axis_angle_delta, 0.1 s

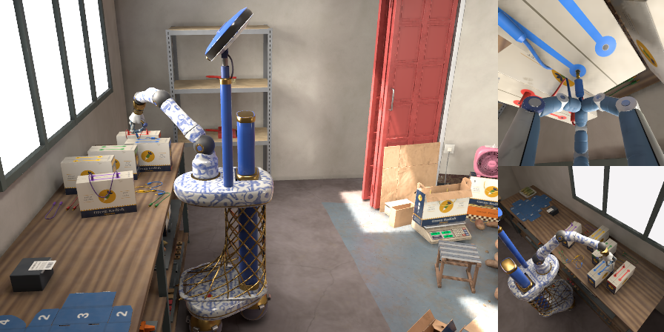R 509 -477 233, 26 -28 -92, 95 25 20, 1, tips 0 -9 133, 7 5 134, -7 4 134. Base. Camera -35 2240 1039, -6 -93 -36, -100 7 -1

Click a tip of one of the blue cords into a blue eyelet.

position: -0.2 0.1 -0.1; rotation: -0.05 -0.24 -0.97 0.1; gripper: 0.0; thumb: 0.0 0.6 -0.4; index: -0.9 -0.6 -0.8; middle: 1.1 -0.6 -0.8
base: 0.0 0.0 0.0
